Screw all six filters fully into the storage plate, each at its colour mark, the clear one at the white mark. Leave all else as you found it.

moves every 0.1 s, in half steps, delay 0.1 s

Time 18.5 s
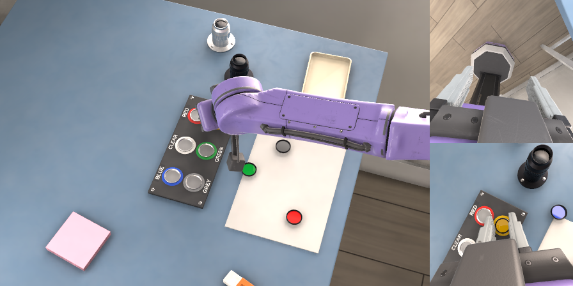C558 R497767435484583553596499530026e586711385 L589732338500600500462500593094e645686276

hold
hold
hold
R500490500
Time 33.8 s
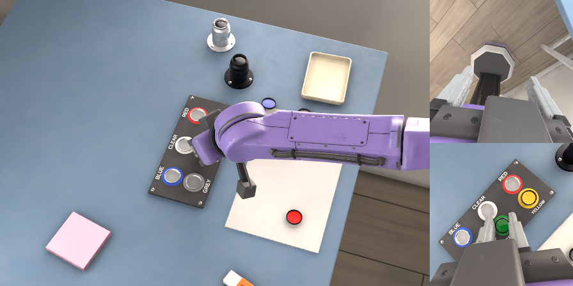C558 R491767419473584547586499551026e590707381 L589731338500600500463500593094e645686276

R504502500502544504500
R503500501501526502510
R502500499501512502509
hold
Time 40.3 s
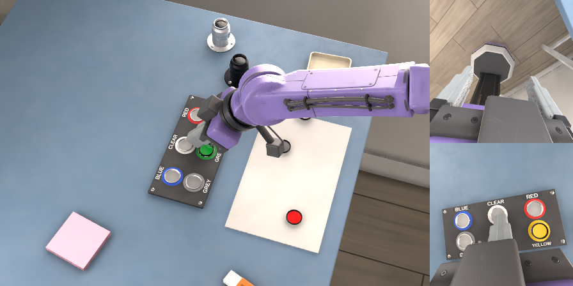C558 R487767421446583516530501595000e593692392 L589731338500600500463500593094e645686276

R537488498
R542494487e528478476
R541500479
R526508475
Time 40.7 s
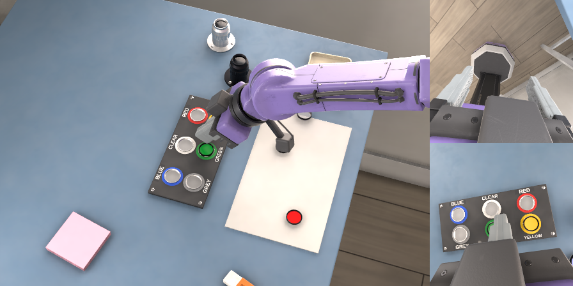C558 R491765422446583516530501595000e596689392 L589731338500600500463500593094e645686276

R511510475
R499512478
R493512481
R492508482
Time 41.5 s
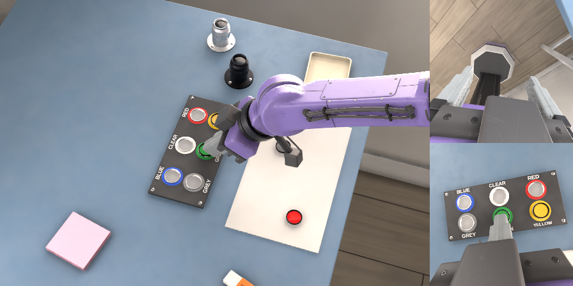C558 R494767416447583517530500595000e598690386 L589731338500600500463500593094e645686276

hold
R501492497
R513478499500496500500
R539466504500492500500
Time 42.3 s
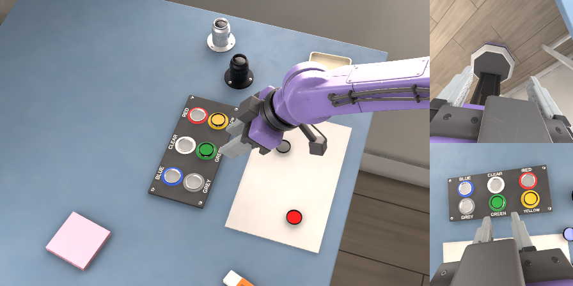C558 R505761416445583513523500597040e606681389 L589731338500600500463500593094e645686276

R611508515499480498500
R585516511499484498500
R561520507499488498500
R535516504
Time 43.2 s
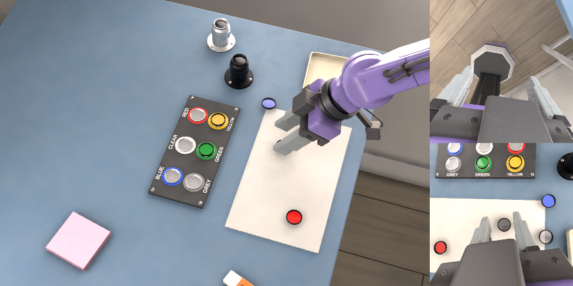C558 R524764419444583505510500599040e620667402 L589731338500600500463500593094e645686276

R498510501
R497520499
R497526499
R498524501
R500518500
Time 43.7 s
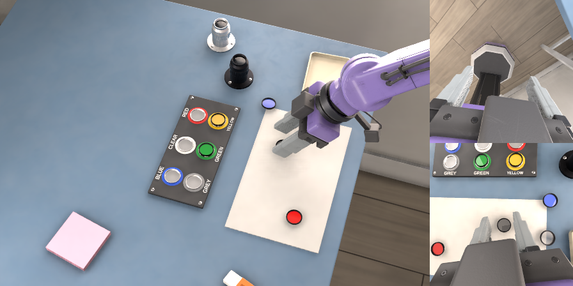C558 R524766419444583505510500599040e619668403 L589731338500600500463500593094e645686276

R500512500
hold
hold
hold
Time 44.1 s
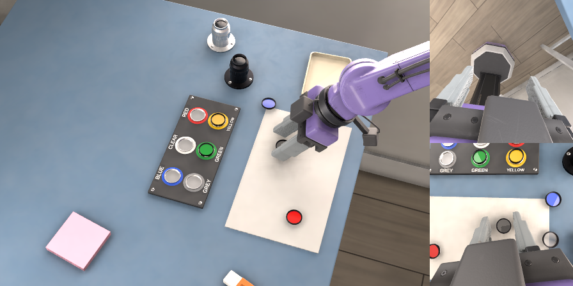C558 R524768419444583505510500599040e617668404 L589731338500600500463500593094e645686276

R500500500500500500482
hold
hold
hold
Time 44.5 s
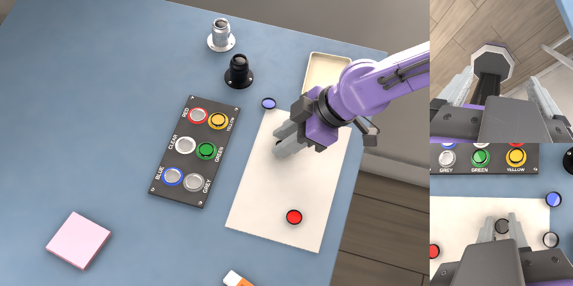C558 R524769419444583505510500599026e617668404 L589731338500600500463500593094e645686276

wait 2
R495486498500498500500
R486472493500496500500e506502480
R460462481500492500500e495508476
R434460467500486500500e476518476
R405468452500480500500
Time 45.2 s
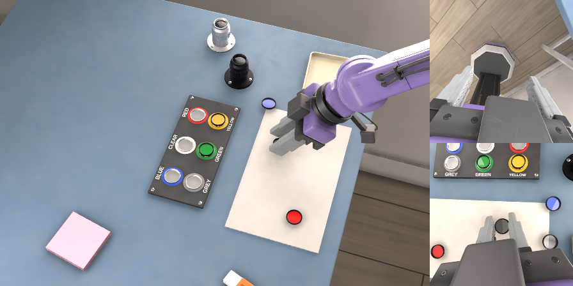C558 R522765418444583504508500600026e617668402 L589731338500600500463500593094e645686276

R386478445500476500500
R377490440500474500500
R377498440501472502500
R385506443499474503500
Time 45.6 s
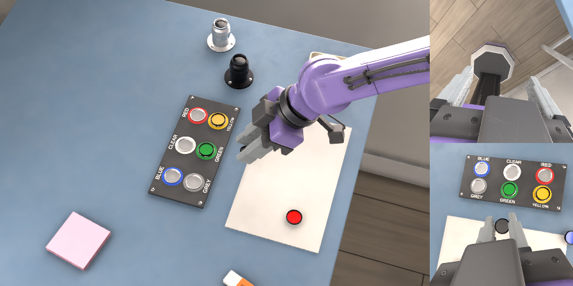C558 R505761410445583498497500600026e608674400 L589731338500600500463500593094e645686276

R399512450499478503500
R423516463499484503500
R446518474499488503500
R469514486
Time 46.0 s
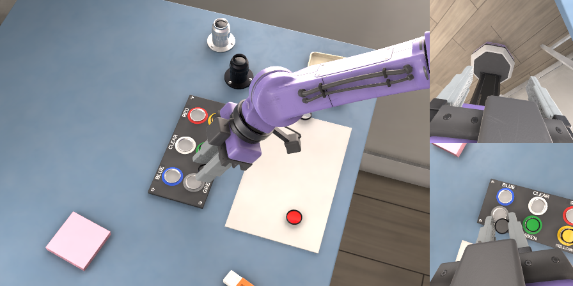C558 R489763402445583491484500599026e596684401 L589731338500600500463500593094e645686276

hold
R495502498
hold
hold
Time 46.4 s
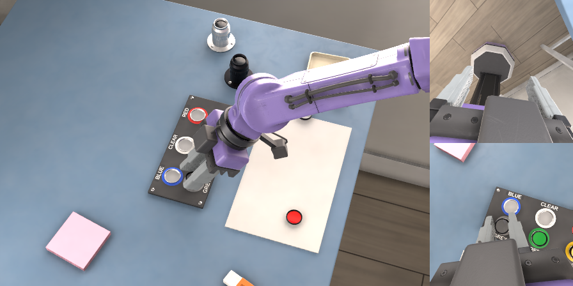C558 R485764400445583489481500598026e593687402 L589731338500600500463500593094e645686276

R500506500
R500512500
R500516500
R500514500
R502512499
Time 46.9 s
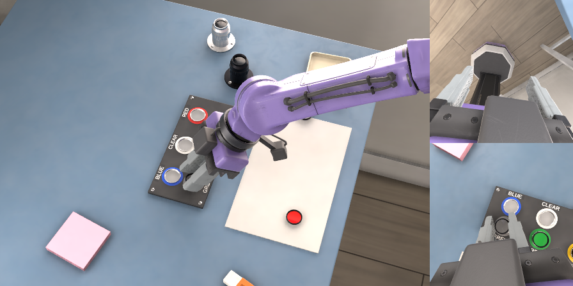C558 R485766400445583489481500598026e592688402 L589731338500600500463500593094e645686276

R502508499
hold
R500502500
hold
hold
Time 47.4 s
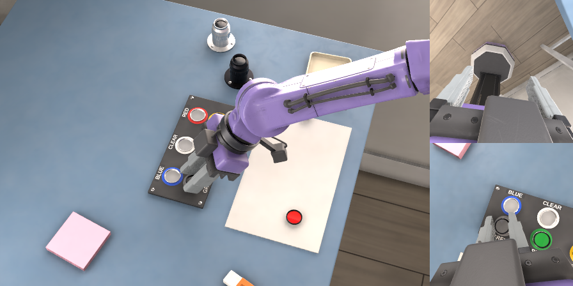C558 R485767400445583489481500598026e592688402 L589731338500600500463500593094e645686276

hold
R500500500499500498510
R500500500499500498508
hold
R500498500500500500500
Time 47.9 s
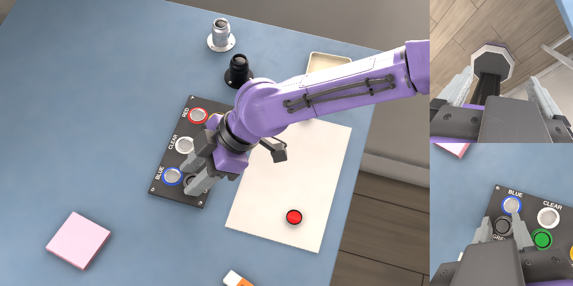C558 R485767400445583489481500598034e592688402 L589731338500600500463500593094e645686276

R500496500
hold
R500498500500500500488
hold
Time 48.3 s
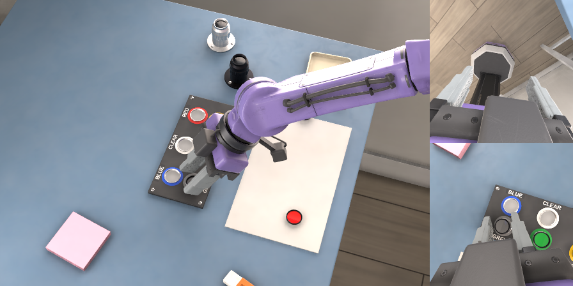C558 R485767400445583489481500598026e592688402 L589731338500600500463500593094e645686276

hold
hold
R500502500
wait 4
R501500497
R501496497
R501492497
R500488500
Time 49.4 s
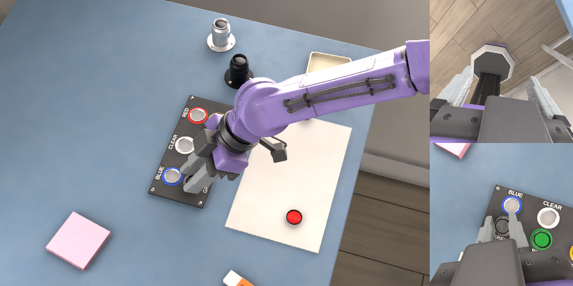C558 R485767400445583489481500598026e592688402 L589731338500600500463500593094e645686276

R500484500
R499484503
hold
hold
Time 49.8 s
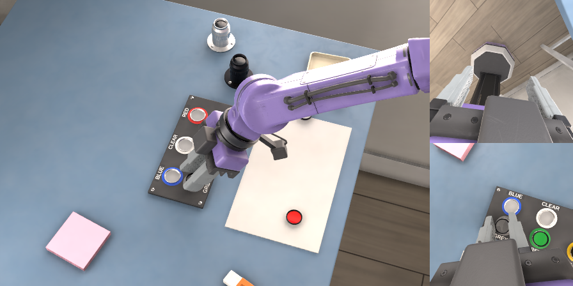C558 R485765400445583489481500598026e592688402 L589731338500600500463500593094e645686276

R500496500
hold
hold
hold
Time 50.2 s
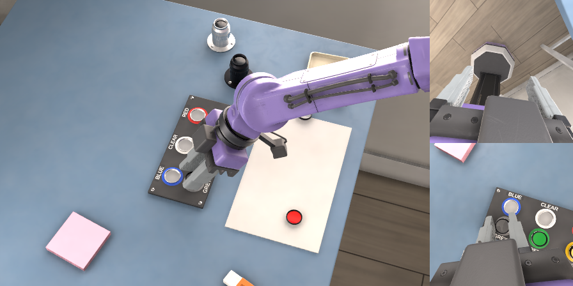C558 R485764400445583489481500598026e593687402 L589731338500600500463500593094e645686276

R501506502
R500512504
R500516504
R499514503
R500510500
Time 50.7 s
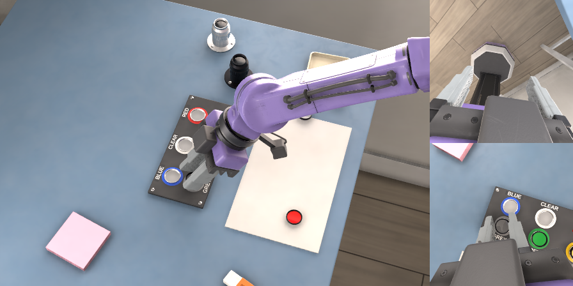C558 R485766400445583489481500598026e592688403 L589731338500600500463500593094e645686276

R500508500500500500510
R502504499500500500508
hold
hold
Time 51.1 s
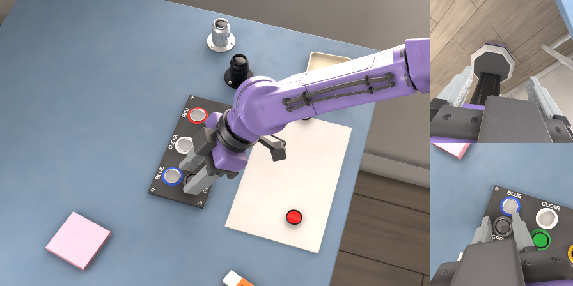C558 R484767400445583489481500598034e592688403 L589731338500600500463500593094e645686276

hold
hold
R499498498
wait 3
R500498500500500500488
hold
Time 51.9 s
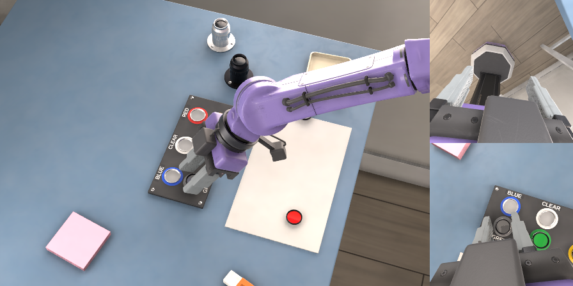C558 R484767400445583489481500598034e592688403 L589731338500600500463500593094e645686276

hold
hold
R500500500501500502496
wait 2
R500502500
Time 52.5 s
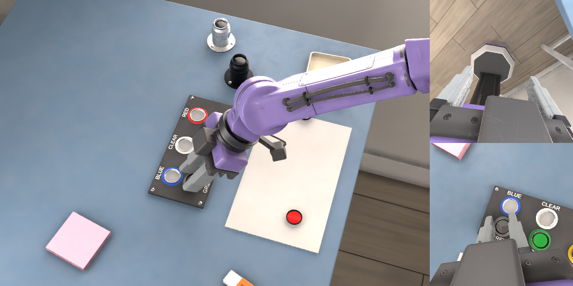C558 R484767400445583489481500598026e592688403 L589731338500600500463500593094e645686276

hold
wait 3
R501502502500514500500
R500504504501530497500
R501504506501556497500
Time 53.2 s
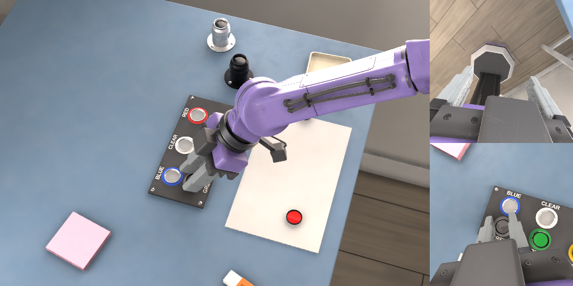C558 R484767400444583491484500599026e592688402 L589731338500600500463500593094e645686276

R500504509501578497500
R502502510500600500500
R502502510500616500500
R504502509501620502500
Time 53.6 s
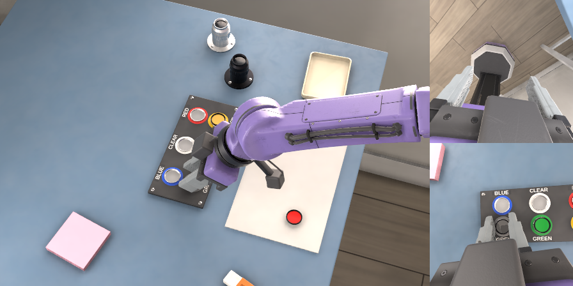C558 R484767401447584515527500596026e593695387 L589731338500600500463500593094e645686276

R506502508502614504500
R505502506502594504500
R504502505502572504500
R504500503501546502500
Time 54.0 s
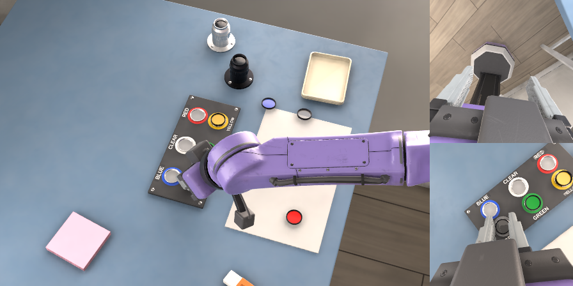C558 R485767403465584542576500564026e589710380 L589731338500600500463500593094e645686276

R502500504501526502510
R502500504501512502509
hold
R500498500 L500500500
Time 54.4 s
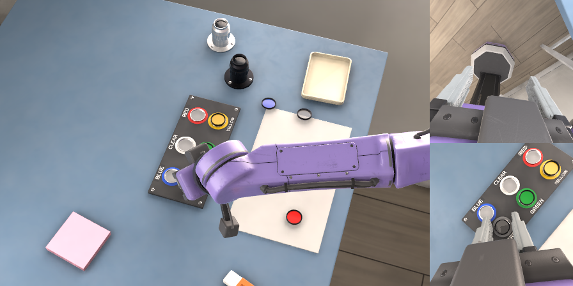C558 R486767403471583548586500552035e585716384 L589731338500600500463500593094e645686276

R500496500
R500488500
R497480499500494500500
R489480501500462500500e520470477
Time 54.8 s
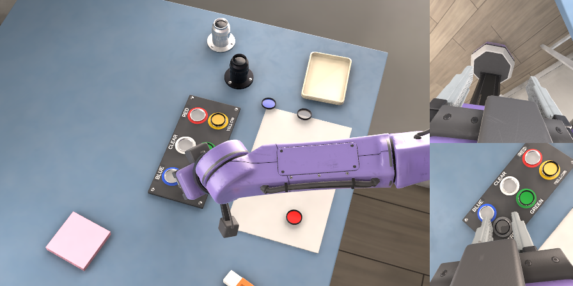C558 R486766403471583548586500552035e585715384 L589731338500600500463500593094e645686276

R478486501500426500465
R472494502500400500500
R472498502501392502500
R478508501501412502500
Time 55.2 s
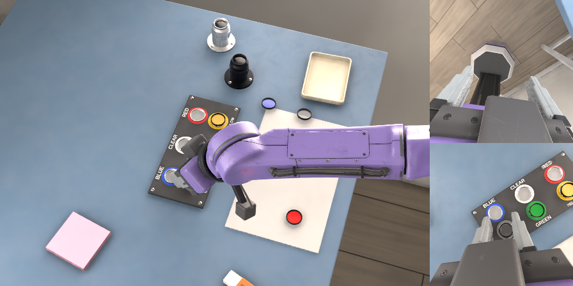C558 R482764403456584533560500580035e589709381 L589731338500600500463500593094e645686276

R488514499501442502500
R501516502501470502500
R510512507500486500500
R517508517
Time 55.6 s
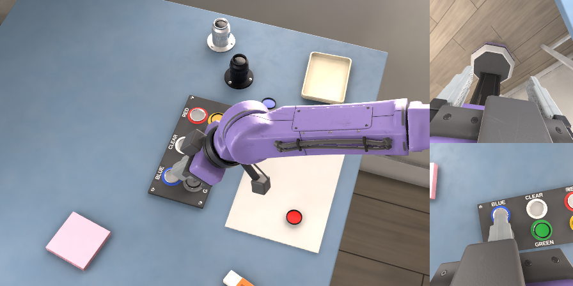C558 R481766403447583518531500595000e591701385 L589732338500600500463500593094e645686276

R522504523
R528502518
R537502509
R539504493
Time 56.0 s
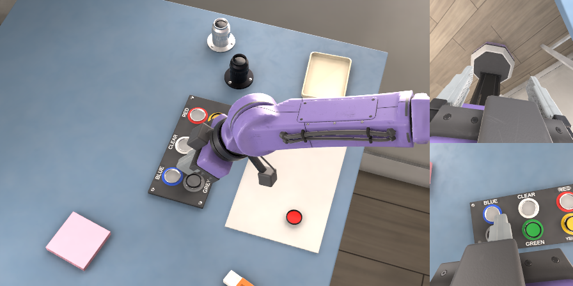C558 R483767407446583517530500595000e592698385 L589732338500600500463500593094e645686276

R535504481
R523504474
R510504469
R498504468
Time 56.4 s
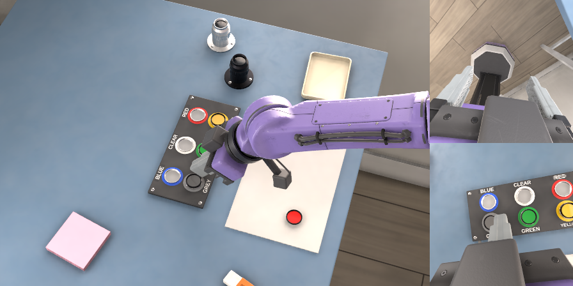C558 R489767405447583517530500595000e596694383 L589731338500600500463500593094e645686276

R493506470
R490506474
R491506480
hold
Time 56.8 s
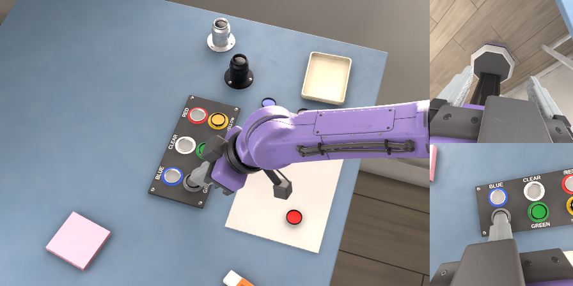C558 R488767400447583517530500595000e597695381 L589731338500600500463500593094e645686276

hold
R495506498
hold
hold
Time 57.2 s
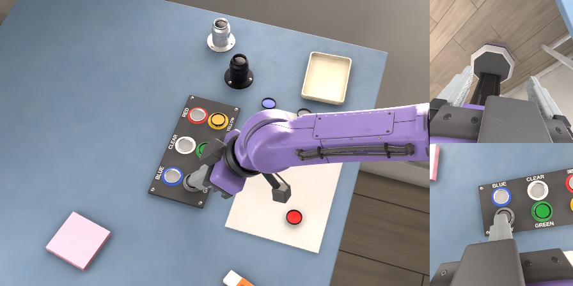C558 R488767399447583517530500595000e596696380 L589731338500600500463500593094e645686276

hold
R495504494
R491504486
R479502483
R469502486
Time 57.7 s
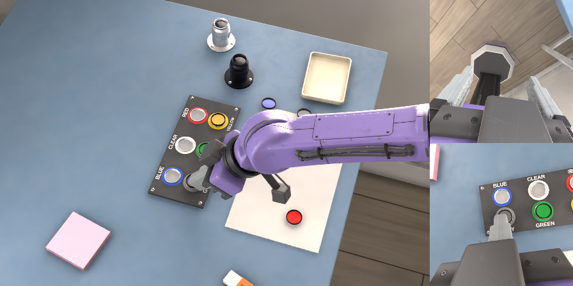C558 R488767398447583517530500595000e596697380 L589731338500600500463500593094e645686276

R459502497
R458506513
R470506530
R485506540
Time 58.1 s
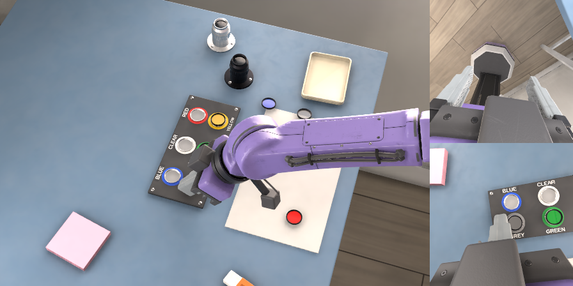C558 R483766396447583516530500595000e593700382 L589731338500600500463500593094e645686276

R501504546
R512504550
R524504542
R532504531
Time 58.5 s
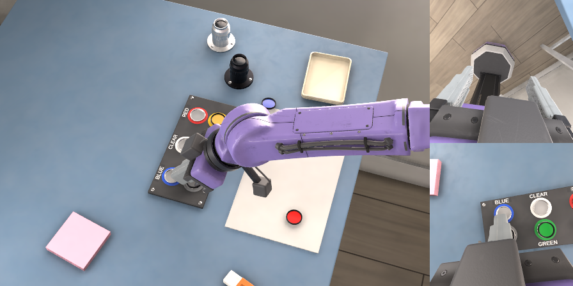C558 R480767403446583516530500595000e591700385 L589732338500600500463500593094e645686276

R540504515
R543504498
R536504479
R520502467
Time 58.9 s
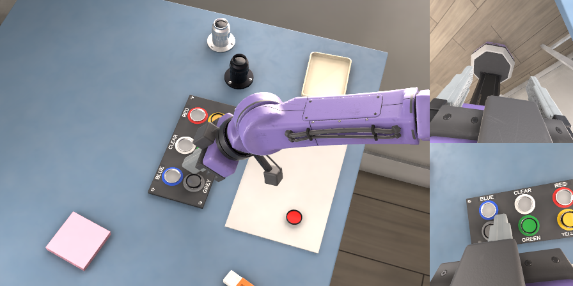C558 R486767407446583517530500595000e594695385 L589731338500600500463500593094e645686276

R507502457
R492502449
R478504448
R471506456
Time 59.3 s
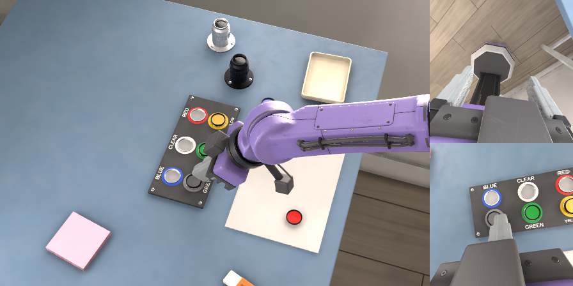C558 R489767402447583517530500595000e597695382 L589731338500600500463500593094e645686276

R468504478
R461504496
R463504515
R470504530
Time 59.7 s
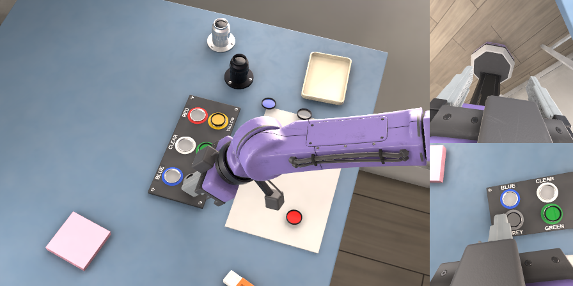C558 R484767396447583516530500595000e594699381 L589731338500600500463500593094e645686276

R486504542
R500504548
R511502548
R516502539
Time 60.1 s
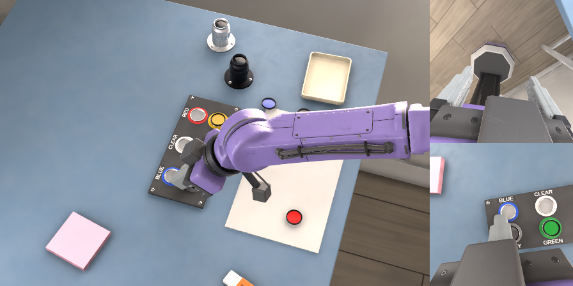C558 R480767401446583516530501595000e591700385 L589732338500600500463500593094e645686276

R515494528
R513488518
R522486510
R532488498
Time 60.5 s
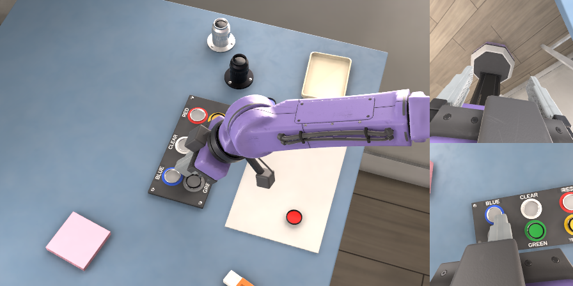C558 R482767406447583516530500595000e592698387 L589732338500600500463500593094e645686276

R541496488
R539502480e530484470
R526508475
R512510474
